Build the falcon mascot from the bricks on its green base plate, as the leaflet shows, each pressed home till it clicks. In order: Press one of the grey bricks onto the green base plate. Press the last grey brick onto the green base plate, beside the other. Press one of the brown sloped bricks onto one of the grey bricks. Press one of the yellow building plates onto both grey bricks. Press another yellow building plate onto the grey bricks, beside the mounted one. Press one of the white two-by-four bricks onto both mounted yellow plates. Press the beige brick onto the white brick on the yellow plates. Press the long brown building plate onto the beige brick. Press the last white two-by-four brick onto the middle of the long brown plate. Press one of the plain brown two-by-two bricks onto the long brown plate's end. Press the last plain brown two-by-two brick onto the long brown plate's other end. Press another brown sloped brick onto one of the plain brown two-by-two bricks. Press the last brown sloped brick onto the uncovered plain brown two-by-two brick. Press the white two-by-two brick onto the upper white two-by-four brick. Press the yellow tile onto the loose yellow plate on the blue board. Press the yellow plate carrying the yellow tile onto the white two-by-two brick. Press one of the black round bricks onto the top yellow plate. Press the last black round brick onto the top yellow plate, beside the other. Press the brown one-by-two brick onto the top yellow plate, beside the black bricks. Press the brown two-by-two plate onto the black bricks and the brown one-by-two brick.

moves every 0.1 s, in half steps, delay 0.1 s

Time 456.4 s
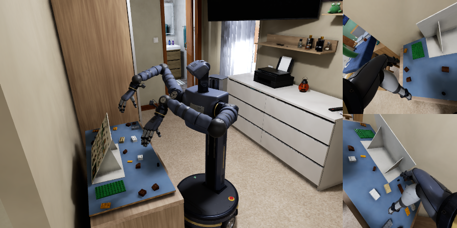C523 R416657655500600500429500430096t515488623i521606624m504606625r487607622l472604602e478605738 L468656536500600500571500570096t515512623i521394624m504394625r487393622l472396602e554632516

hold
R500494500 L500494500
R500482500e500482500 L500482500e500482500
R500464500e500464500 L500464500e500464500
R502452500e500456500 L502452500e500454500
R502448500e500458500 L502448500e500454502
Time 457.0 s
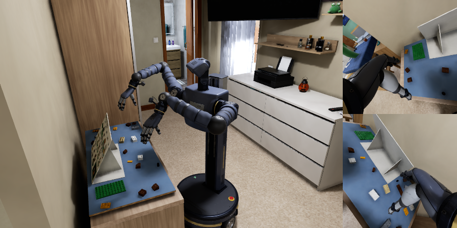C523 R416652655500600500429500430096t515488623i521606624m504606625r487607622l472604602e478602738 L468651536500600500571500570096t515512623i521394624m504394625r487393622l472396602e554628516

R500454500e500458500 L500454500e500458500
R500458500e500458500 L500458500e500458500
R500464500e500458500 L500464500e500460500
R500476500e500462500 L500476500e502470498
hold
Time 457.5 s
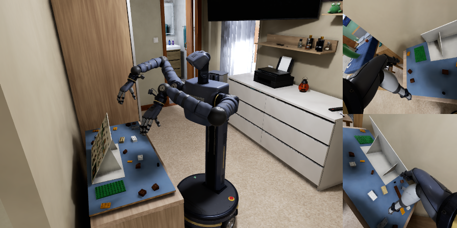C523 R416640655500600500429500430096t515488623i521606624m504606625r487607622l472604602e478590738 L468639537500600500571500570096t515512623i521394624m504394625r487393622l472396602e554616516

hold
hold
hold
hold
R496482481500502500500
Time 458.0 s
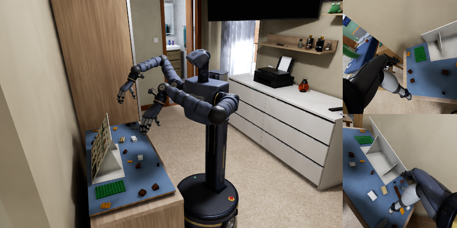C523 R416640655500600500429500430096t515488623i521606624m504606625r487607622l472604602e478588738 L468639536500600500571500570096t515512623i521394624m504394625r487393622l472396602e554615516

R489468457500506500500
R475476431500510500500e431494460
R462488415500512500500e407508448
R449496410500516500500e416486428
R440498412500520500500e441452407
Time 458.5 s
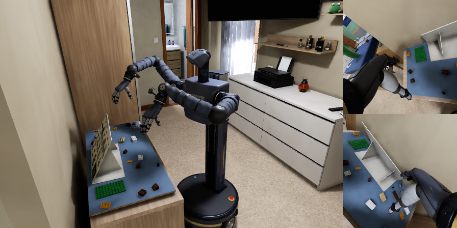C523 R409635639500600500423500436096t515488623i521606624m504606625r487607622l472604602e465586730 L468639536500600500571500570096t515512623i521394624m504394625r487393622l472396602e554615516

R438498412500522502500e457438392
R427496406498524502500e460442378
R414498401498526502500e447472373
R401500402500528502500e433512380
R395502411500528502500e431538388
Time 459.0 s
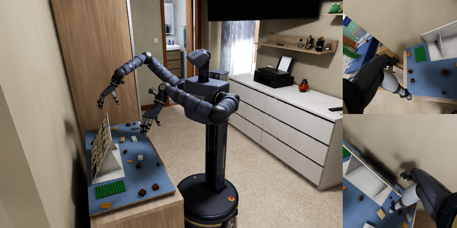C523 R390635614501600501411501454096t515488623i521606624m504606625r487607622l472604602e450574699 L469639536500600500571500570096t515512623i521394624m504394625r487393622l472396602e554615516

R395504421497524503500e438550394
R398504434497522503500e452550395
R409504451500516502500
R422504464500512502500
R447514480
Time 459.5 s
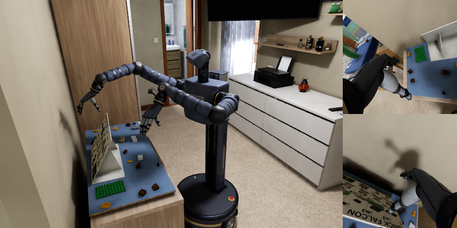C523 R363637596502600500404502473096t515488623i521606624m504606625r487607622l472604602e435586670 L468639536500600500571500570096t515512623i521394624m504394625r487393622l472396602e554615516

R473522494499502504500
R489516502
hold
hold
hold
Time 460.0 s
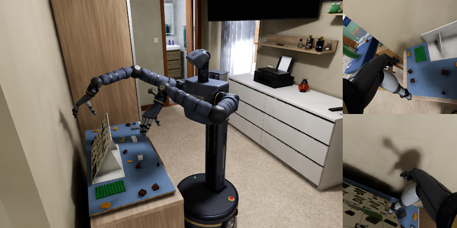C523 R358641595500600500403500475096t515488623i521606624m504606625r487607622l472604602e434591663 L468639537500600500571500570096t515512623i521394624m504394625r487393622l472396602e554615516

hold
hold
hold
Li501500500r500507501l500501501
Li502500500m501500500r500533498l502518507
Li502500500m502500500r501561474l505549500
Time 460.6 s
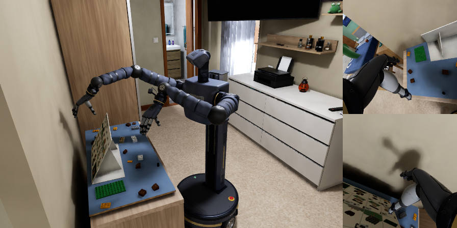C523 R358640595500600500403500475096t515488623i521606624m504606625r487607622l472604602e434590663 L468639537500600500571500570096t515512623i522394624m504394625r488398622l472397603e554615516

Lr502554453l507562474
Lr500528451l504542454
Lr501507474l502515462
Lr501501493l500499482
Lr501500498l500499494
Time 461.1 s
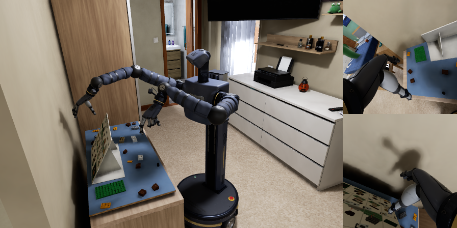C523 R358640595500600500403500475096t515488623i521606624m504606625r487607622l472604602e434590663 L468639537500600500571500570096t515512623i523394624m506394625r490460570l478462564e554615516

R511498505500498500500 L512492501500498500500t500493501i501511501m500508500r500499496l500500496
R533492518500494500500 L536476502500494500500t500488501i501515501m500512500
R560490534500488500500 L572470500500484500500t500488501i500513500m500512500e546476488
R589492551500478500500 L611480490500472500500t500488500i500511500m500512500e584460482
R609500564500470500500 L637494476500462500500t500488500i500505500m500512500e619444484
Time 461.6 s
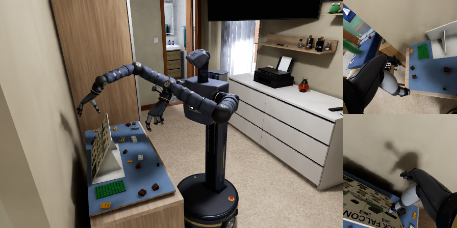C523 R366640599500600500405500468096t515488623i521606624m504606625r487607622l472604602e435587672 L479635536500600500565500576077t515500624i524410625m506406625r490460566l478461559e559612515

R618508568500464500500 L642502462500456500500t500494500i500505500m500505500e629446492
R618516566500458498500 L638508451500452498500t500495500i500504500m500505500e628452504
R616522565501454496500 L632512444500448498500t500494500i500504500r500500499e621472511
R613528565503454497500 L627514437500446498500t500498500i500501500e616490514
R611536564502454498500 L625518430500446498500t500494500i500504500m500504500e608512514
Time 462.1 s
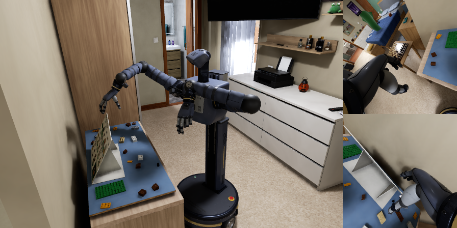C523 R398643617499600499423499436096t515488623i521606624m504606625r487607622l472604602e441592707 L515636524499600499527501596056t515488624i524418625m506417625r490460566l478461559e592601513

R609548562500454498500 L618526424500450498500t500501500i500499500m500501500e598534512
R604562558500454498500 L608536420500454498500i500499500e588552512
R589578551502456498500 L591546422500460498500e571552514
R571594541502460498500e536672523 L567556431500468498500e555544512
R551600530503466497500e546634515 L543558448500476498500
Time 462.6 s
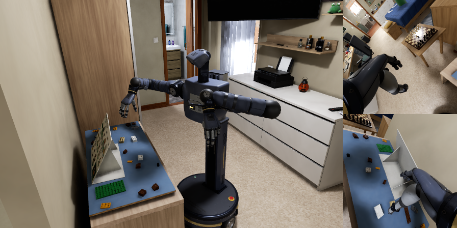C523 R424659632499600499455498411096t515488623i521606624m504606625r487607622l472604602e447633728 L544645505499600500486500599055t515488624i524418625m506418625r490460566l478461559e618610517

R530596519503474497500 L524554468498484498500
R516580510502482498500 L509540486498492498500
R507564506502488500500 L501520496500496500500
R502544502500492500500
R500520502 L500500500
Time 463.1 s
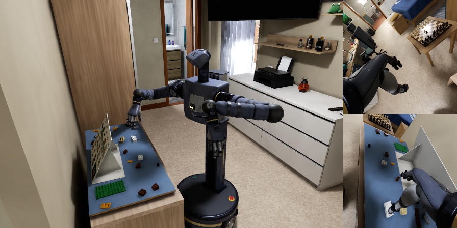C523 R431680635500600500473500404096t515488623i521606624m504606625r487607622l472604602e457657731 L548656498500600500475500597055t515488624i524418625m506418625r490460566l478461559e622616518

hold
R500500500
hold
B500500499
B500500495
B500500490
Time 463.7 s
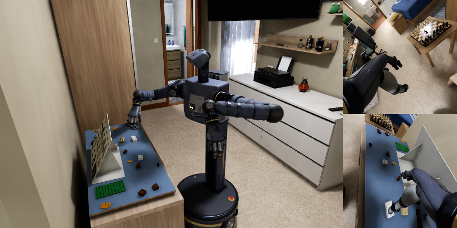C523 R431682636500600500473500404096t515488623i521606624m504606625r487607622l472604602e458659731 L548656498500600500476500597055t515488624i524418625m506418625r490460566l478461559e622616518

B500500484
B500500478
R500500502 L498500502 B500500472
B500500467
B500500462
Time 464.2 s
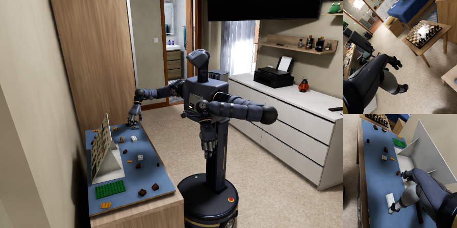C523 R430682646500600500466500406096t515488623i521606624m504606625r487607622l472604602e464659738 L536656500500600500483500599055t515488624i524418625m506418625r490460566l478461559e613616514

B500500457
B500500452
R500500502 B500500448
B500500443
B500500439
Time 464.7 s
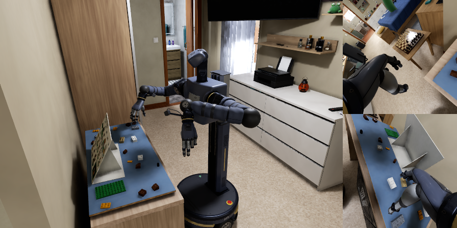C523 R433682668500600500450500414096t515488623i521606624m504606625r487607622l472604602e482659752 L511656506500600500501500600055t515488624i524418625m506418625r490460566l478461559e591616507

L498500500 B500500435
B500500431
B500500428
B500500425
B500500422
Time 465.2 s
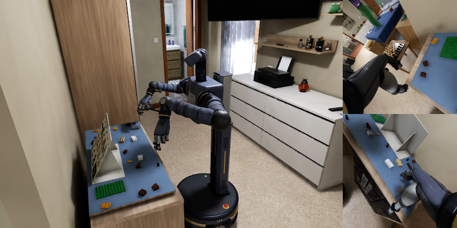C523 R443682699500600500430500429096t515488623i521606624m504606625r487607622l472604602e511659768 L478656523500600500526500597055t515488624i524418625m506418625r490460566l478461559e556616503

R503500501 B500500420
B500500418
B500500416
L501500502 B500500414
R500500500500502500500 B500500414
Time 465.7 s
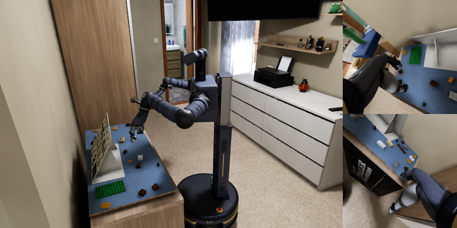C523 R466682732500600500411500454096t515488623i521606624m504606625r487607622l472604602e550659776 L445656553500600500554500584055t515488624i524418625m506418625r490460566l478461559e514616510

B500500413
B500500413
B500500413
B500500414
B500500415
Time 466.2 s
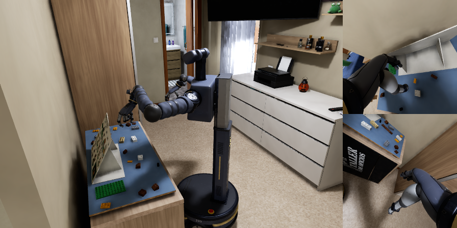C523 R499682757500600500401500486096t515488623i521606624m504606625r487607622l472604602e593660772 L422656594500600500578500562055t515488624i524418625m506418625r490460566l478461559e474615532

B500500416
B500500418
B500500420
B500500423
B500500426
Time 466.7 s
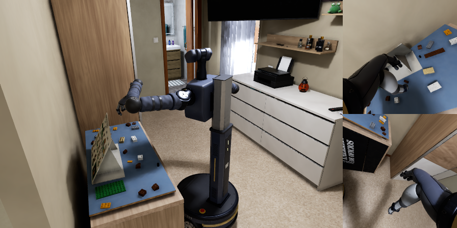C523 R536682770500600500401500516096t515488623i521606624m504606625r487607622l472604602e631660755 L413656638500600500593500536055t515488624i524418625m506418625r490460566l478461559e443615563

B500500429
B500500432
B500500436
L500498498 B500500440
R498498500 B500500444
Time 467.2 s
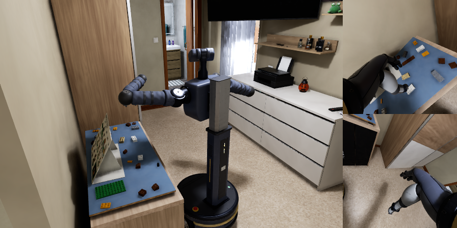C523 R569682771500600500409500541096t515488623i521606624m504606625r487607622l472604602e657660732 L417656675500600500599500511055t515488624i524418625m506418625r490460566l478461559e426615596

B500500449
B500500454
B500500459
B500500463
L498500498 B500500469
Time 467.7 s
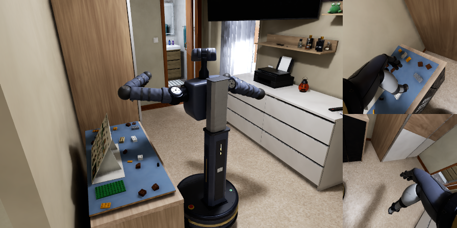C523 R592682768500600500417500556096t515488623i521606624m504606625r487607622l472604602e672659713 L425655700500600500600500493055t515488624i524418625m506418625r490460566l478461559e420616622

B500500474
R498500500 B500500480
B500500486
R498500500500498500500 L500500498 B500500492
hold
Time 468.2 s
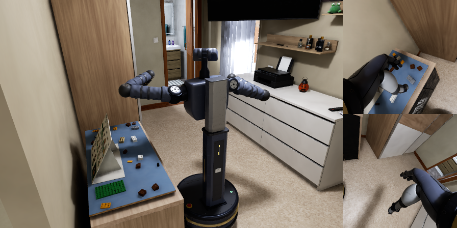C523 R601682765500600500422500563096t515488623i521606624m504606625r487607622l472604602e678659702 L429655710500600500599500485055t515488624i524418625m506418625r490460566l478461559e418616634

hold
hold
E507500
E526500
E553499
E584498
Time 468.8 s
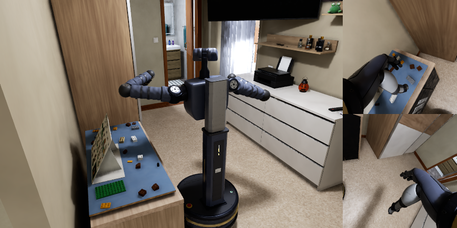C523 R601682764500600500422500562096t515488623i521606624m504606625r487607622l472604602e678659702 L429655710500600500599500485055t515488624i524418625m506418625r490460566l478461559e418616634

E612498
E636497
E653497
E663497
E665497
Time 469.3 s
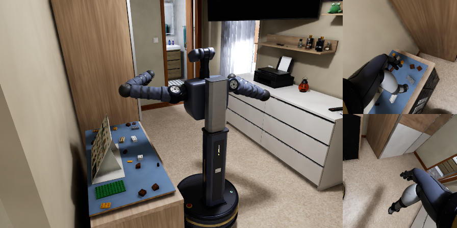C523 R601682764500600500422500562096t515488623i521606624m504606625r487607622l472604602e678659702 L429655710500600500599500485055t515488624i524418625m506418625r490460566l478461559e418616634

R501500498 E659497
E646497
E625498
E597498
L501500502 E565499
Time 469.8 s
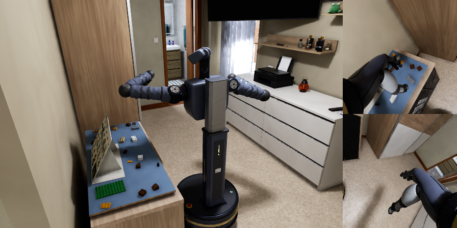C523 R601682764500600500422500562096t515488623i521606624m504606625r487607622l472604602e678659702 L429655710500600500599500485055t515488624i524418625m506418625r490460566l478461559e418616634

hold
L500500500
hold
hold
hold
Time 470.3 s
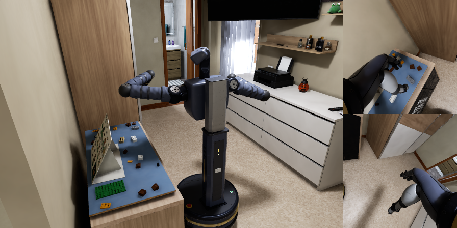C523 R601682764500600500422500562096t515488623i521606624m504606625r487607622l472604602e678659702 L429656711500600500599500485055t515488624i524418625m506418625r490460566l478461559e418616635

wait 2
L486524477500494500500
L469550450500486500500
L443570428500476500500r500500501
L427578419500470500500
L414578417500464500500
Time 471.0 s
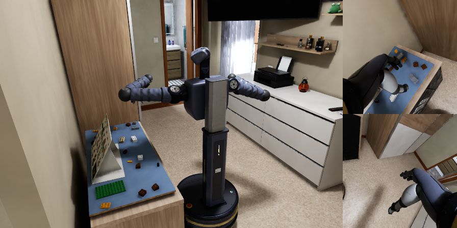C523 R601682764500600500422500562096t515488623i521606624m504606625r487607622l472604602e678659702 L423665702500600500600500494056t515489624i524418625m506418625r490460566l478461559e419622625

L407572422500458500500
L403568424500454502500
L399564426500454502500
L393562431498454500500
L388558435498452500500
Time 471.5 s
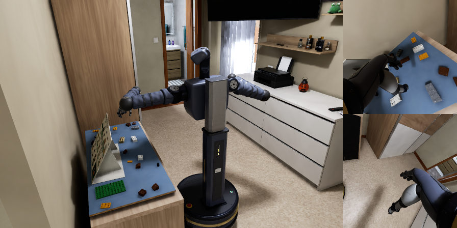C523 R601682764500600500422500562096t515488623i521606624m504606625r487607622l472604602e678659701 L398684680501600500595499532056t515489624i524418625m506418625r490460566l478461559e424630608

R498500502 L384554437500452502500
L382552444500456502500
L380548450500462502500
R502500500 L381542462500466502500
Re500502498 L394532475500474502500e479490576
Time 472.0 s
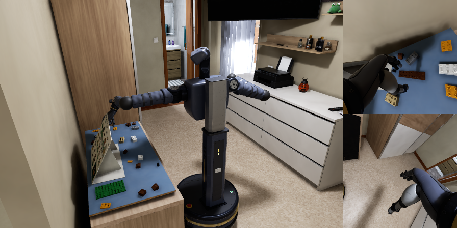C523 R601682764500600500422500562096t515488623i521606624m504606625r487607622l472604602e678659702 L366699664501600500573499568056t515489624i524418625m506418625r490460566l478461559e422630612

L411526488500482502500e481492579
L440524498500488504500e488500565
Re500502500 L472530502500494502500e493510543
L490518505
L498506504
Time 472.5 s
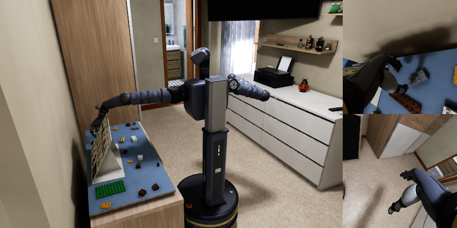C523 R601682765500600500422500562096t515488623i521606624m504606625r487607622l472604602e678660702 L346708659500600500561500579056t515489624i524418625m506418625r490460566l478461559e418629629

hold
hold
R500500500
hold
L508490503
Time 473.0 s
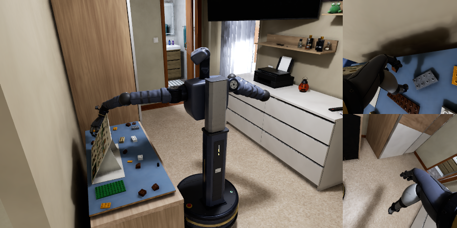C523 R601682764500600500422500562096t515488623i521606624m504606625r487607622l472604602e678659702 L346709660500600500562500579056t515489624i524418625m506418625r490460566l478461559e418630630

L523470511
L552458523
L583456537
L599456544
L597458544
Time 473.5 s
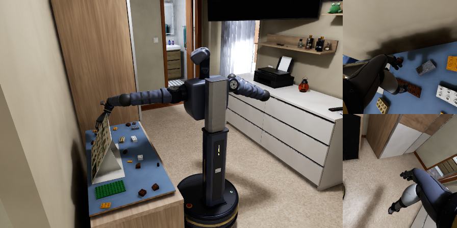C523 R601682764500600500422500562096t515488623i521606624m504606625r487607622l472604602e678659702 L359700666499600500562500579056t515489624i524418625m506418625r490460566l478461559e419629623

L585460537
R498500500 L570462529
L556468522
L541472517
L525480510
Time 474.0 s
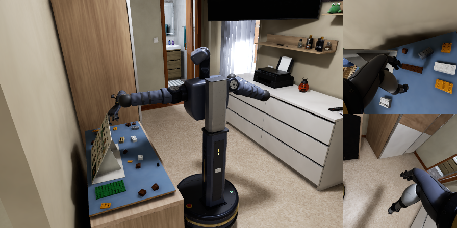C523 R601682764500600500422500562096t515488623i521606624m504606625r487607622l472604602e678659702 L379690674499600500562500579056t515489624i524418625m506418625r490460566l478461559e420628619

R502500500 L510492505
hold
hold
hold
R498500500 B502500500
B508500503
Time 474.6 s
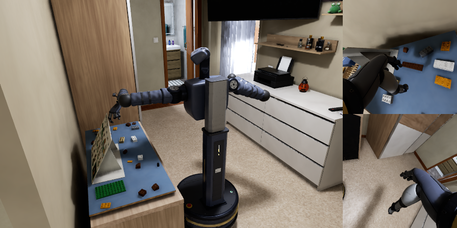C523 R601682764500600500422500562096t515488623i521606624m504606625r487607622l472604602e678659702 L381688675500600500562500579056t515489624i524418625m506418625r490460566l478461559e420628619

B517500508
B527500513
B536501516
B544501520
B551501522
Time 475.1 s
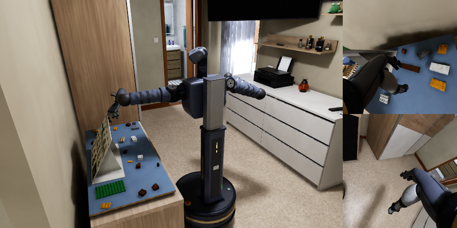C523 R593682776499600500420499560096t515488623i521606624m504606625r487607622l472604602e672659716 L376688679500600500559500581056t515489624i524418625m506418625r490460566l478461559e417628624

L498500500 B557501524
B562502528
L498502500 B566502530
B568502530
B569502530
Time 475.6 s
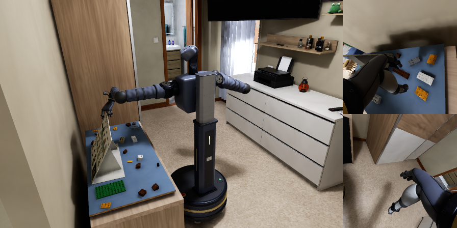C523 R567682807499600500414500551096t515488623i521606624m504606625r487607622l472604602e652659755 L361688689500600500550500586056t515489624i524418625m506418625r490460566l478461559e407628639

B570502531
B569502530
B566502529
B562502528
R500498498 B557501525
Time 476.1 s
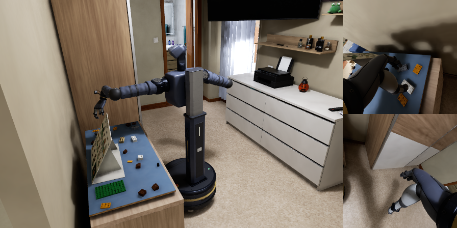C523 R532682841500600500409500541096t515488623i521606624m504606625r487607622l472604602e623659799 L341688700500600500540500592056t515489624i524418625m506418625r490460566l478461559e393628655

B550501522
B543501519
B536501517
R503498497 L502498499 B528501512
B518500507
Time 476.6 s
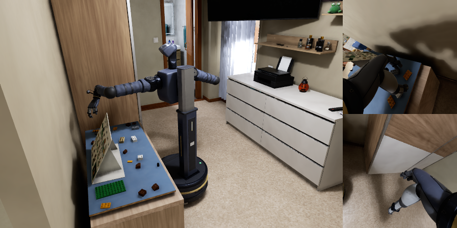C523 R506682862500600500406500534096t515488623i521606624m504606625r487607622l472604602e599659828 L327688706500600500533500595056t515489624i524418625m506418625r490460566l478461559e382628665

B509500502
hold
hold
hold
hold
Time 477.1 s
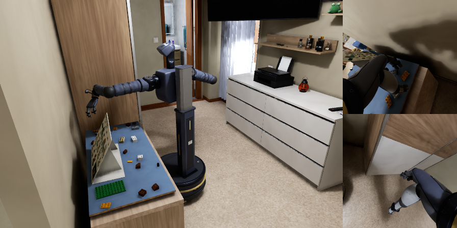C523 R502682866500600500405500533096t515488623i521606624m504606625r487607622l472604602e595659833 L324688707500600500532500595056t515489624i524418625m506418625r490460566l478461559e379628668

hold
hold
hold
L512516479500506500500
L526536453500514500500
